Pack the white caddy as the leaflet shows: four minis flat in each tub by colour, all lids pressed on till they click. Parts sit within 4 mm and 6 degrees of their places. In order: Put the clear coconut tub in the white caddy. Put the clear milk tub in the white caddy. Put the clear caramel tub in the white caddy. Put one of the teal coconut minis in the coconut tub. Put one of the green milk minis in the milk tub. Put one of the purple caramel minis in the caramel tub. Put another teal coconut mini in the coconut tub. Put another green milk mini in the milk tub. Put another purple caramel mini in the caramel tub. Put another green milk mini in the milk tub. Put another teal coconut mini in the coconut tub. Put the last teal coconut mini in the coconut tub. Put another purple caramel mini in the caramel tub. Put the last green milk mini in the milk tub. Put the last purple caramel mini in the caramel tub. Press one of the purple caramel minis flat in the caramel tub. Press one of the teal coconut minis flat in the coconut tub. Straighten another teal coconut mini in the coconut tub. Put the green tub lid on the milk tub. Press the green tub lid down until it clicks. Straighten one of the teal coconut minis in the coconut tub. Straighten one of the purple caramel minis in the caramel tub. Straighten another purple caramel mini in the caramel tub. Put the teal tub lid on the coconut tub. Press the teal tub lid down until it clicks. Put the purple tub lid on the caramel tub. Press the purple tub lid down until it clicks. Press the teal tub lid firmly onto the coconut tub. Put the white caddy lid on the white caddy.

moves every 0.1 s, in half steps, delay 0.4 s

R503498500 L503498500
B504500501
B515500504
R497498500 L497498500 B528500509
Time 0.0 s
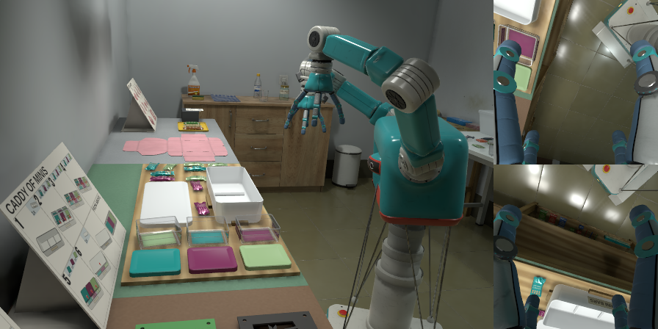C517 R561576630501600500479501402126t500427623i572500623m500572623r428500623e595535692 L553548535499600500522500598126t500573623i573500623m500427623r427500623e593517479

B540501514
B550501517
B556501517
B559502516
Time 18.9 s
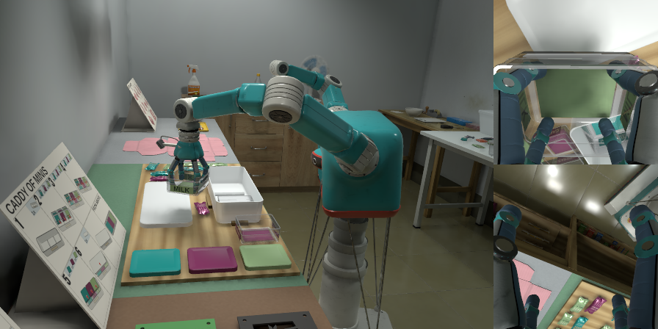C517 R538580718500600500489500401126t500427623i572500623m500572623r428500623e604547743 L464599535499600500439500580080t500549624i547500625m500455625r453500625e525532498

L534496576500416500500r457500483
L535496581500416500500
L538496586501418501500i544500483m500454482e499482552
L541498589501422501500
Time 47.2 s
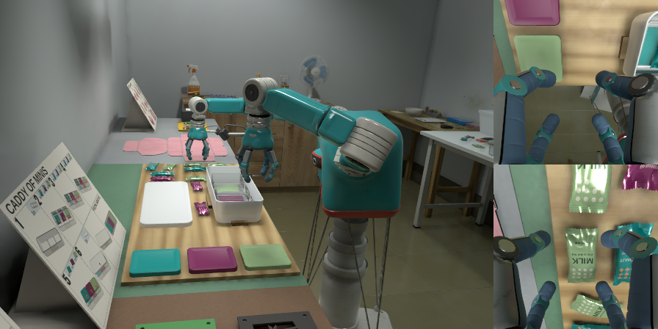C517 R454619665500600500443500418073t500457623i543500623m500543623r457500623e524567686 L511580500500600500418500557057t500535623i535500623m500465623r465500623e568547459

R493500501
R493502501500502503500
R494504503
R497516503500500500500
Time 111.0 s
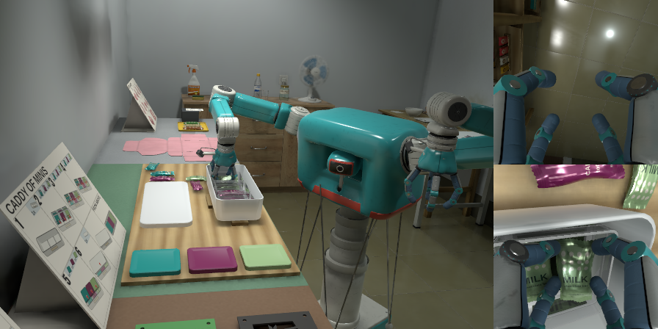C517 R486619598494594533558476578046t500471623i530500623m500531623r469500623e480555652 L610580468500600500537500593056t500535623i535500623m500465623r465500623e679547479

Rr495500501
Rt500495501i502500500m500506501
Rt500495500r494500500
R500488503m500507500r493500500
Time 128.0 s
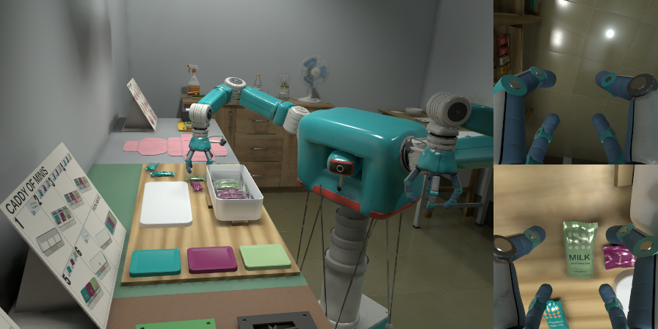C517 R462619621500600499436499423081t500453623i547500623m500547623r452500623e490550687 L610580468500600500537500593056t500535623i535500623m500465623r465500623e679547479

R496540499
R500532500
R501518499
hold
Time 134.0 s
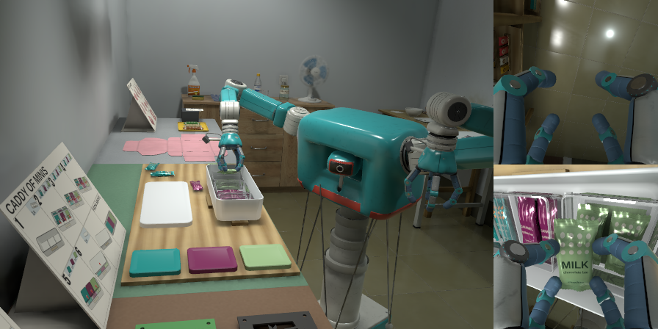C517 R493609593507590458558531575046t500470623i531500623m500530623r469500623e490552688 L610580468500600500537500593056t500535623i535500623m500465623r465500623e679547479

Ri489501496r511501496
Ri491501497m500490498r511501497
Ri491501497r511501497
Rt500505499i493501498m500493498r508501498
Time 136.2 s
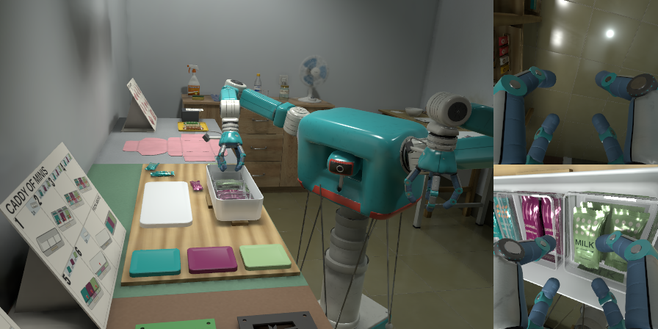C517 R493607593507590458558530575056t500465623i535500623m500534623r465500623e490552688 L610580468500600500537500593056t500535623i535500623m500465623r465500623e679547479

R470470516507538484500
R455472525513558476500e508488508
R443480531517570472500e507488507
R434486535517576472500e506492506
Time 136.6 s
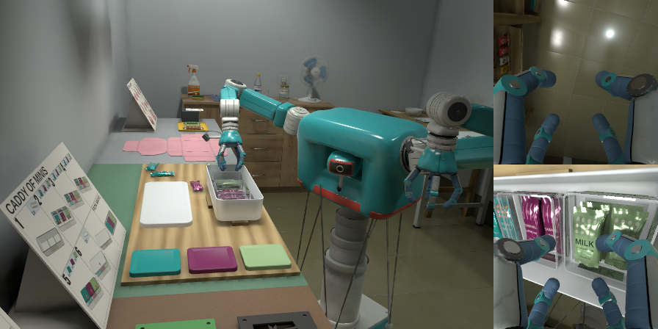C517 R493606593508591459560529574059t500463623i536500623m500536623r464500623e490552688 L610580468500600500537500593056t500535623i535500623m500465623r465500623e679547479

R431492538517578475500
R435494537517578477500
R441496531516576479500
R446496528517576480500
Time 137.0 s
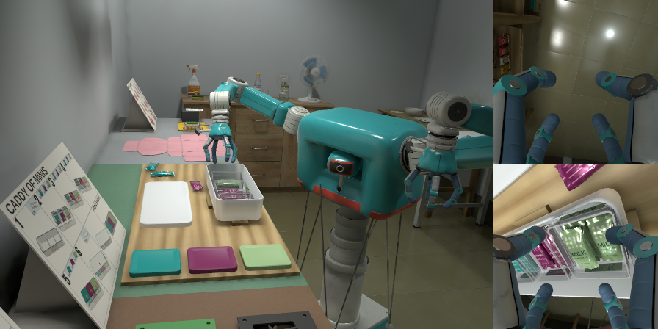C517 R482602599507593465591509541081t500452623i547500623m500547623r453500623e492550689 L610580468500600500537500593056t500535623i535500623m500465623r465500623e679547479

R451498527516580482500
R452496525516582484500
R453496527516582484500e496492487
R452498525514582486500
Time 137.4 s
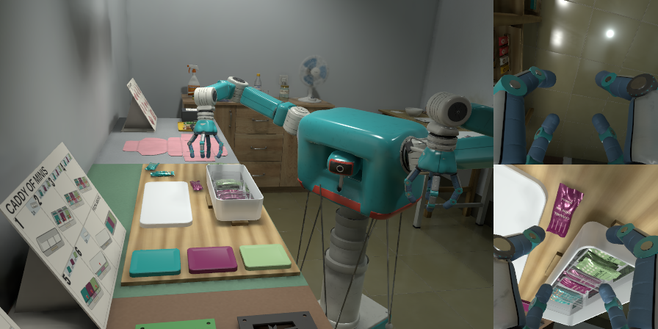C517 R467601607505596473598490483081t500452623i547500623m500547623r453500623e492550689 L610580468500600500537500593056t500535623i535500623m500465623r465500623e679547479

R452498525514582489500
R449500528513582490500
R448500530513582493500
R446502531514582494500
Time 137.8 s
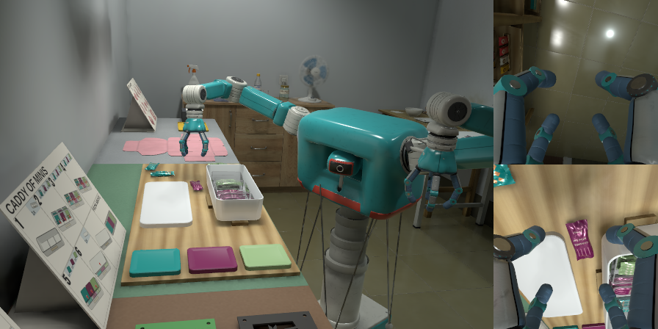C517 R457601613504598482568484428081t500452623i547500623m500547623r453500623e490549687 L610580468500600500537500593056t500535623i535500623m500465623r465500623e679547479

R446508528513584496500e490500476
R446516528511584497500e492496475
R448524527511578500500
R452542528508556500500
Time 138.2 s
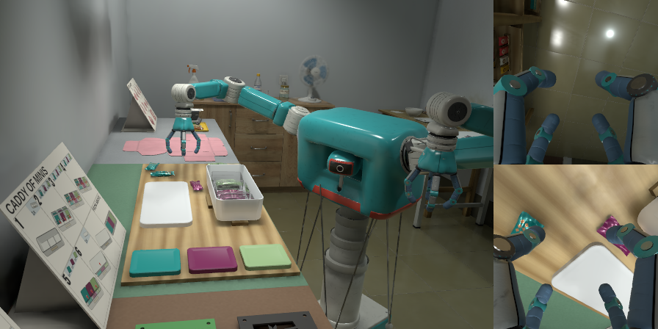C517 R445601619502600490511490401081t500452623i547500623m500547623r453500623e488549683 L610580468500600500537500593056t500535623i535500623m500465623r465500623e679547479

R458560525504532501500
R473564516
R489554508
R497530503500500500500
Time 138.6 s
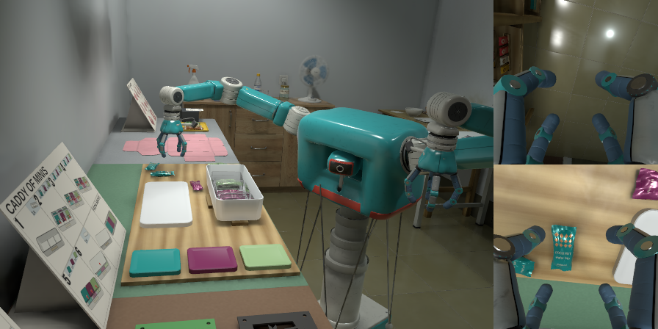C517 R433606625501600499453499412081t500452623i547500623m500547623r453500623e486550677 L610580468500600500537500593056t500535623i535500623m500465623r465500623e679547479

hold
hold
R501496501
hold
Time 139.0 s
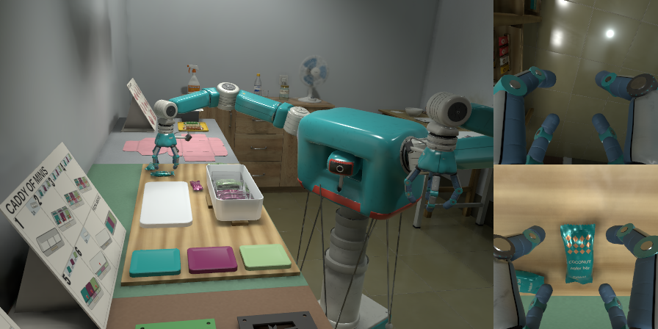C517 R428619629500600500445500416081t500452623i547500623m500547623r453500623e484555675 L610580468500600500537500593056t500535623i535500623m500465623r465500623e679547479

hold
R492506494500496500500
R484518490499494501500
R487526493
R496528499501498501500
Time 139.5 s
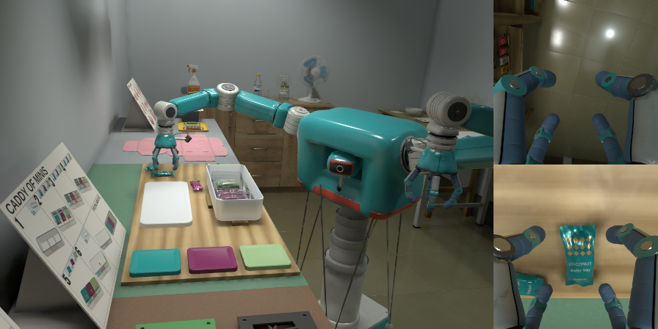C517 R428620628500600500445500416081t500452623i547500623m500547623r453500623e483556675 L610580468500600500537500593056t500535623i535500623m500465623r465500623e679547479

R500524500
R501518501
R501508501
hold
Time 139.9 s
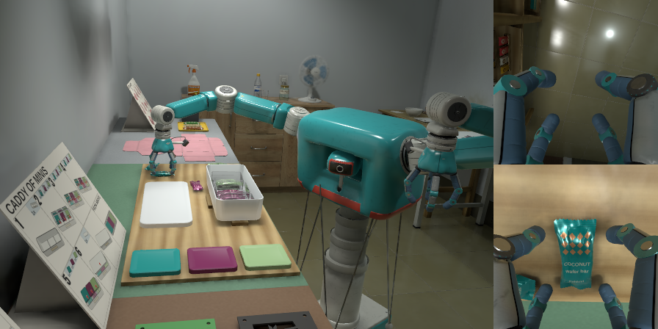C517 R425624627500600500447500415081t500452623i547500623m500547623r453500623e482558672 L610580468500600500537500593056t500535623i535500623m500465623r465500623e679547479

hold
R501494501t500509500i491500500m500492500r509500500
R501488501t500512500i488500500m500488500r512500500
Rt500512500i488500500m500488500r512500500
Rt500512500i488500500m500488500r512500500
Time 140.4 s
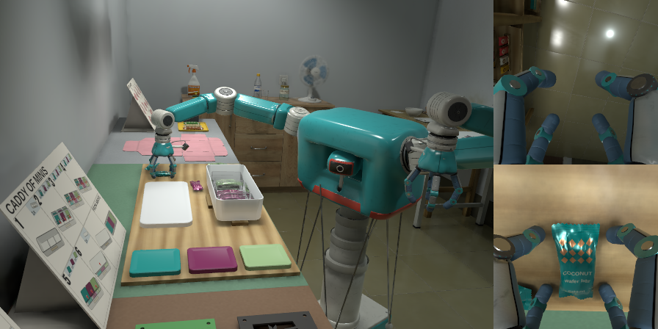C517 R425628627500600500448500415081t500452623i547500623m500547623r453500623e482560672 L610580468500600500537500593056t500535623i535500623m500465623r465500623e679547479

Ri491500500m500491500
R500496500t500503499i495500499m500495499r505500499
Rt500504498i492500498m500493497r506500498
Rt500504498
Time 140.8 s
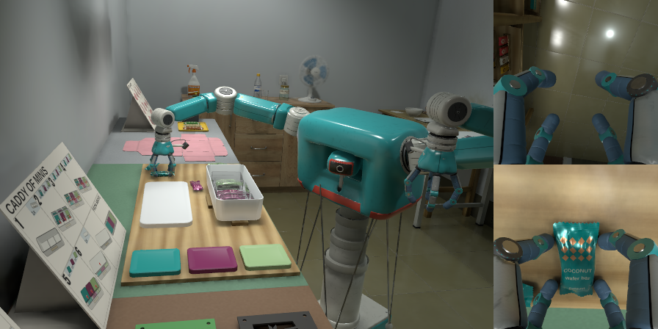C517 R425626627500600500448500415059t500464623i537500623m500537624r463500623e482559672 L610580468500600500537500593056t500535623i535500623m500465623r465500623e679547479

Rt500508498i490500498m500491498r508500498
Rm500491498r509500498
Rt500507499i490500498m500490498r510500498
Rt500507499i489500497m500489497r512500497
hold
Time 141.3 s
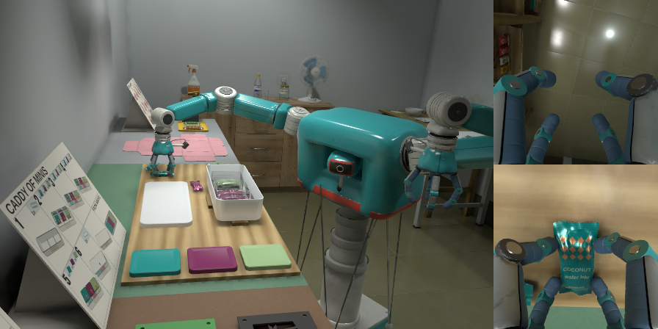C517 R425626627500600500448500415050t500468622i532500623m500531622r468500623e482559672 L610580468500600500537500593056t500535623i535500623m500465623r465500623e679547479

R501496501
R503472500t500506498
R506442497e506476503
R511422489e508466500
R520416480499498499500e508466497
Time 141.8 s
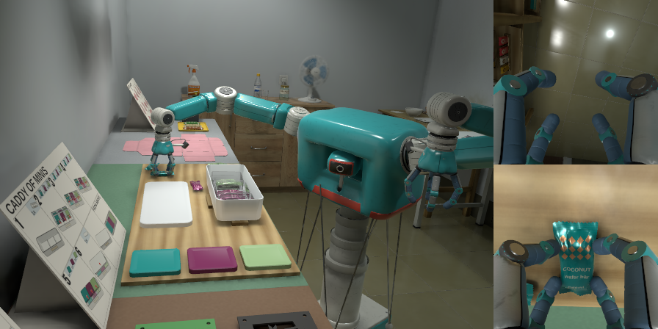C517 R425626627500600500448500415046t500471622i531500623m500531623r469500623e482559672 L610580468500600500537500593056t500535623i535500623m500465623r465500623e679547479

R533422465497484500500e508466497
R547432450494464500500e507474499
R559450435492442500500e503482494
R565470426490424501500
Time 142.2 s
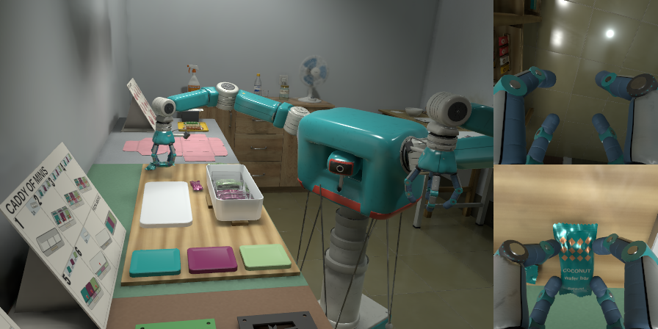C517 R427613625499600500448500415046t500471622i531500623m500531623r469500623e483555672 L610580468500600500537500593056t500535623i535500623m500465623r465500623e679547479

R568484421489416503500
R569494422487416504500
R566498428487416507500
R564498431486416508500e496500482
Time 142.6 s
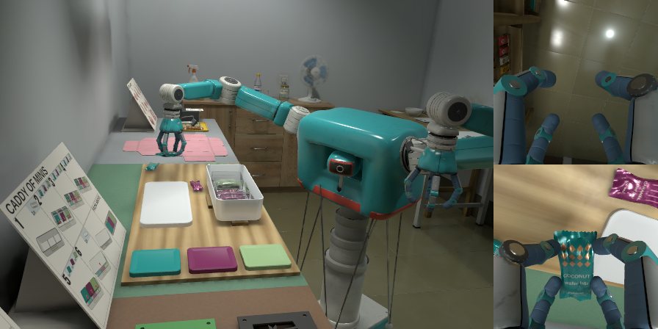C517 R438601613500600495479495402046t500471622i531500623m500531623r469500623e484549672 L610580468500600500537500593056t500535623i535500623m500465623r465500623e679547479

R561498431486418511500e496500479
R559496432486418511500e494504477
R559498435486416514500e493506473
R558498436484418516500
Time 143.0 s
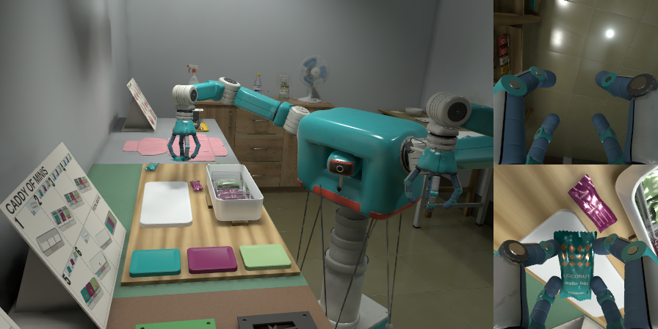C517 R452600596502599487543487411046t500471622i531500623m500531623r469500623e484549669 L610580468500600500537500593056t500535623i535500623m500465623r465500623e679547479

R559498435484418518500
R559496432484418521500
R562498432483420523500e494510460
R565498429483420523500e497504455
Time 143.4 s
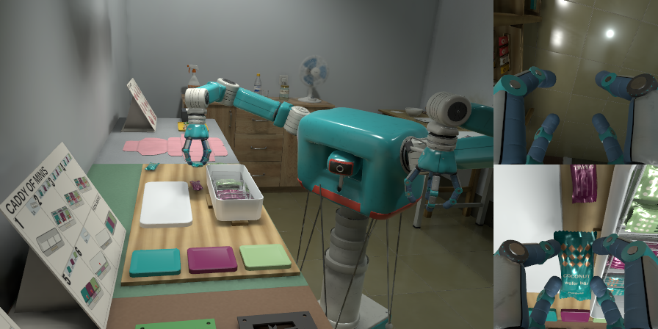C517 R465600580504597478589487455046t500471622i531500623m500531623r469500623e482549663 L610580468500600500537500593056t500535623i535500623m500465623r465500623e679547479

R569496422483424523500
R576500415483428525500
R579512412483428528500
R576522415484430527500e507518425
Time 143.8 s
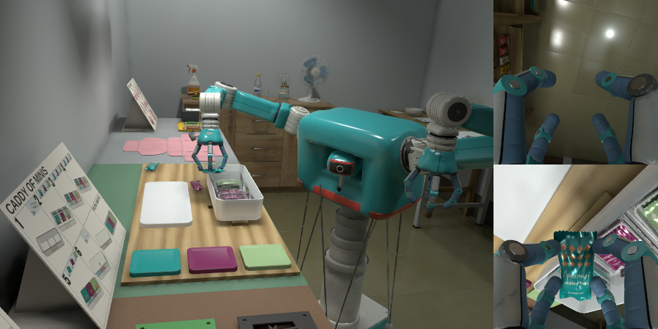C517 R478600565505595469599500517046t500471622i531500623m500531623r469500623e481552655 L610580468500600500537500593056t500535623i535500623m500465623r465500623e679547479

R554534438487452518500
R533540465493476510500
R513526487497492503500
R503506497499498501500
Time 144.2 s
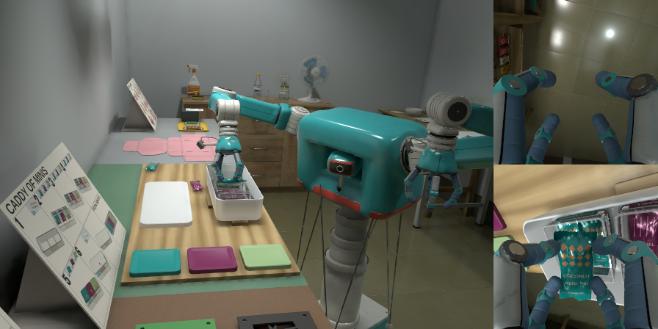C517 R495602545507592461572522565046t500471622i531500623m500531623r469500623e481555641 L610580468500600500537500593056t500535623i535500623m500465623r465500623e679547479

hold
hold
R501496501
R501498501
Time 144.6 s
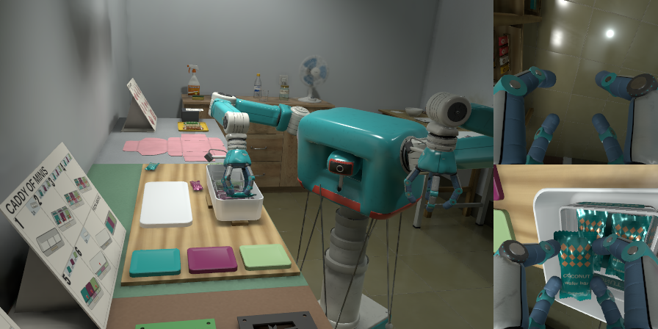C517 R501609538508590458558530576046t500471622i531500623m500531623r469500623e481559632 L610580468500600500537500593056t500535623i535500623m500465623r465500623e679547479

R494500500
R486508500
R490522501
R499532501
R501532501
R500524500
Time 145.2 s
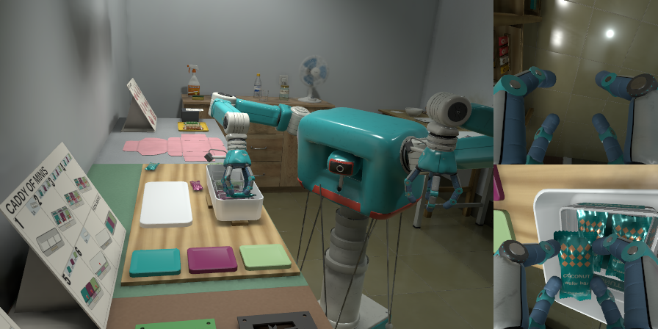C517 R500609538508590458558530576046t500471622i531500623m500531623r469500623e481559632 L610580468500600500537500593056t500535623i535500623m500465623r465500623e679547479

R501512501
hold
R501500501
hold
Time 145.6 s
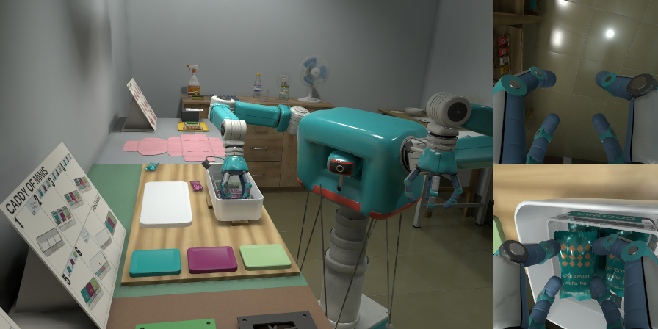C517 R499615538508590458558530576046t500471622i531500623m500531623r469500623e481563632 L610580468500600500537500593056t500535623i535500623m500465623r465500623e679547479

hold
Rt500503499i493500498m500493498r508500498
Rt500498500i499500500m500499500r501500499
Rt500495501i503500501m500504501r497500500
Rt500495501i504500501r496500500
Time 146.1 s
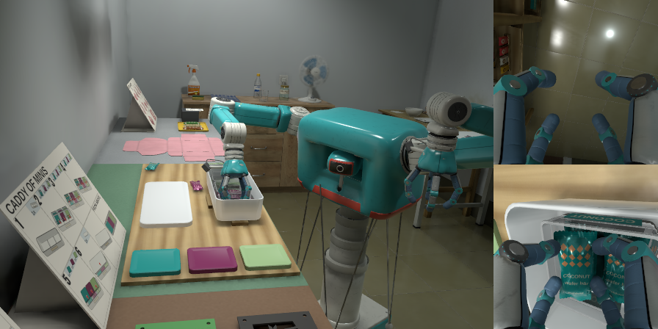C517 R499617538508590458558530576046t500471622i531500623m500530622r469500623e481563632 L610580468500600500537500593056t500535623i535500623m500465623r465500623e679547479

Rt500495501i505500500m500505501r496500500
R500496500i503500500
R501478501i501500500
R501460501t500501500m500500499r501500500
R501450501t500501500m500499500r501500500e506470500 Le499500501
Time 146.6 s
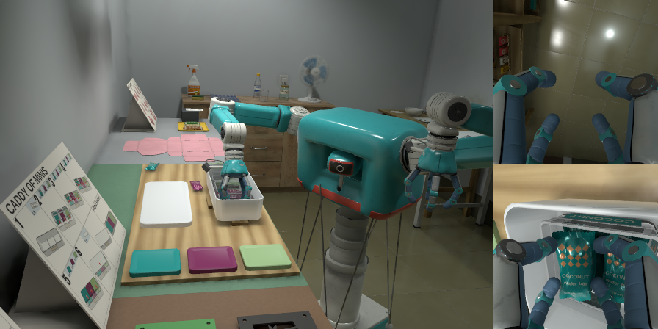C517 R499617538508590458558530576053t500466623i533500623m500533623r466500623e481563632 L610580468500600500537500593056t500535623i535500623m500465623r465500623e679547479

R500450500
R501466501
R501486501
hold
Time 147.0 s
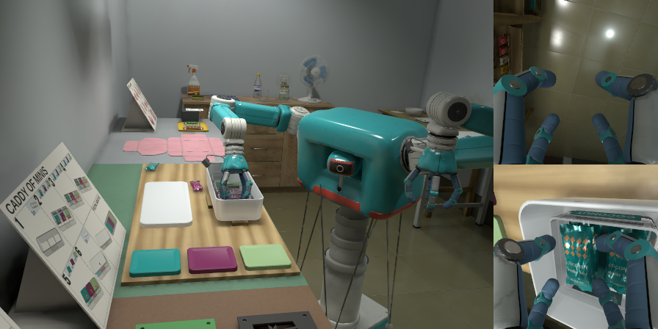C517 R499612538508590458558530576057t500465623i535500623m500535623r465500623e481562632 L610580468500600500537500593056t500535623i535500623m500465623r465500623e679547479

hold
R487480518503506497500t500496500i504500500m500504500r496500500
R469464542506516494500t500488500i512500500m500513500r488500500
R448468572508524492500t500487500i512500500r487500500
R431480595510528490500t500491500r490500500e492486585
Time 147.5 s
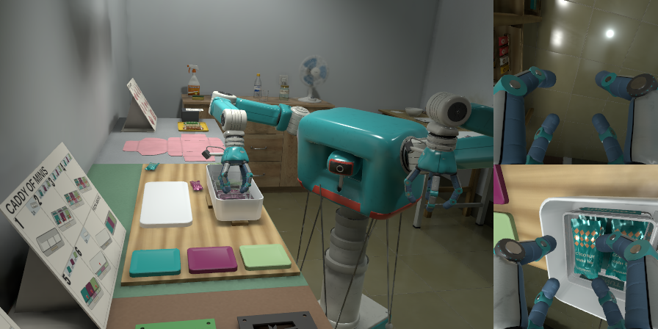C517 R499607538508590458558530576055t500465623i535500623m500534623r465500623e481558632 L610580468500600500537500593056t500535623i535500623m500465623r465500623e679547479

R422490603511534489500e496488592
R421494605513538487500e500496588
R419496606514544486500e504498581
R419496606516550484500i501500500e510490572
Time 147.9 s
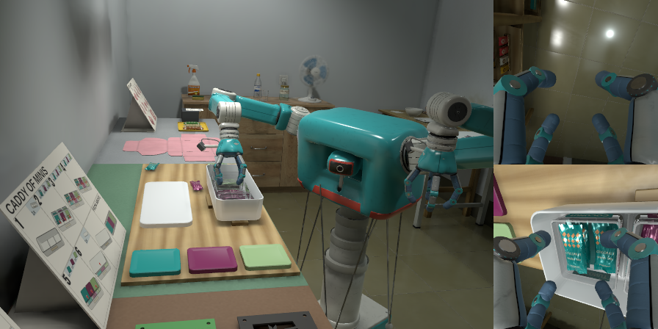C517 R492602547507592461567525570073t500456623i543500624m500543624r457500623e480555640 L610580468500600500537500593056t500535623i535500623m500465623r465500623e679547479

R421496605517554486500
R421496605518556487500
R419498606518558487500
R418498605517560489500
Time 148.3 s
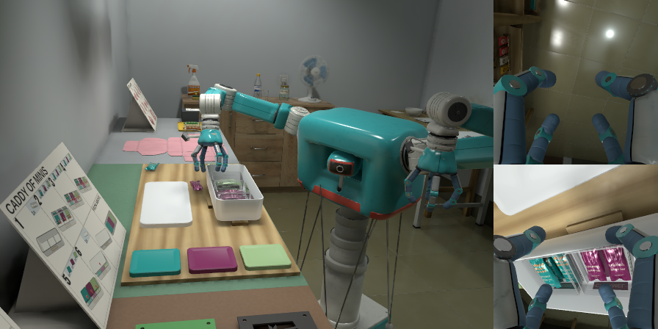C517 R475601570505594467586512549081t500453623i547500623m500547623r452500623e481554660 L610580468500600500537500593056t500535623i535500623m500465623r465500623e679547479

R421496605517560492500e511494531
R421496605517558494500e511492525
R419496606516556496500e508498520
R419498606514554497500e503504511
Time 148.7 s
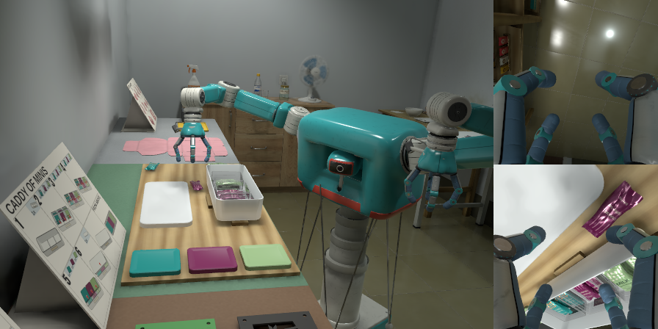C517 R457601594504597478600498509081t500453623i547500623m500547623r452500623e483553673 L610580468500600500537500593056t500535623i535500623m500465623r465500623e679547479

R421498605513550499500e500502503
R421500602511546500500
R422512600511544500500
R428530595510540501500
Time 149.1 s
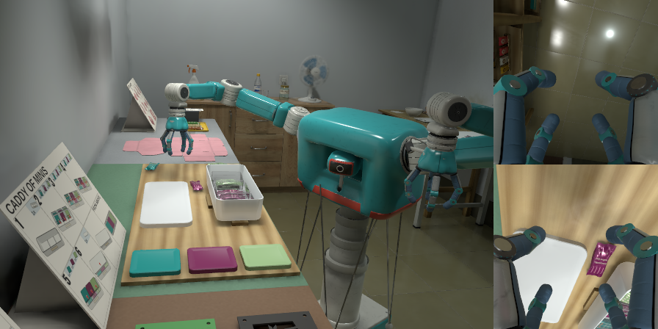C517 R439600617502599488593494464081t500453623i547500623m500547623r452500623e486552678 L610580468500600500537500593056t500535623i535500623m500465623r465500623e679547479

R443550574507526501500
R462562552504514501500
R479564530
R490554513
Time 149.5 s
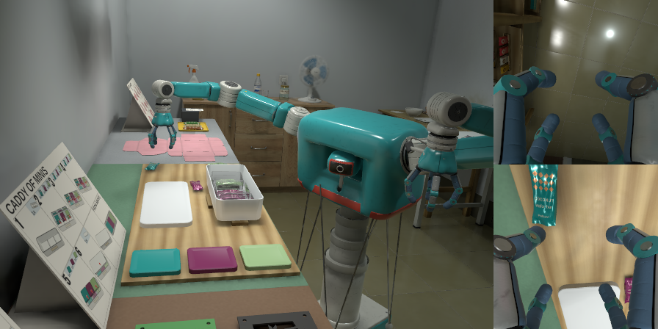C517 R422602640501600497574497433081t500453623i547500623m500547623r452500623e485554677 L610580468500600500537500593056t500535623i535500623m500465623r465500623e679547479

R497532503
hold
hold
R501496501
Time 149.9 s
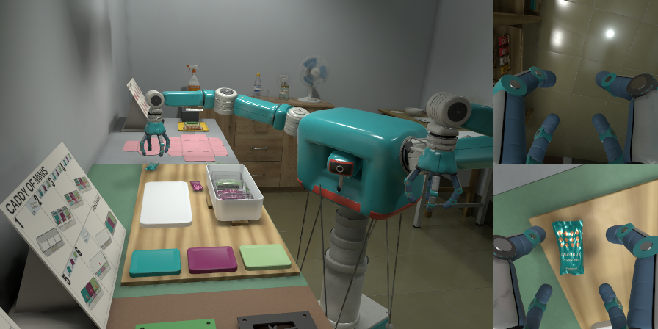C517 R412615653500600500564500423081t500453623i547500623m500547623r452500623e482561674 L610580468500600500537500593056t500535623i535500623m500465623r465500623e679547479

R500498500
R497506486501496501500
R494516475501492501500
R496526482500494500500
R499532493
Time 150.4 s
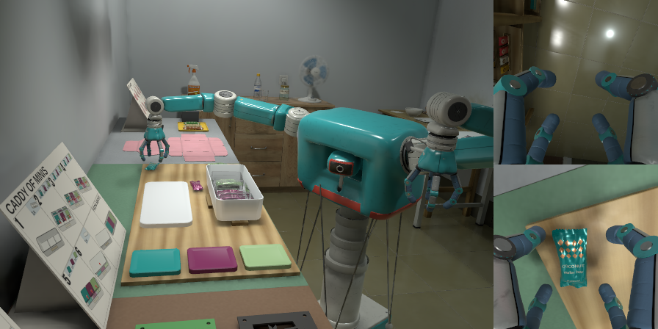C517 R412619653500600500564500423081t500453623i547500623m500547623r452500623e482563674 L610580468500600500537500593056t500535623i535500623m500465623r465500623e679547479

R500528500
R501518501
hold
hold
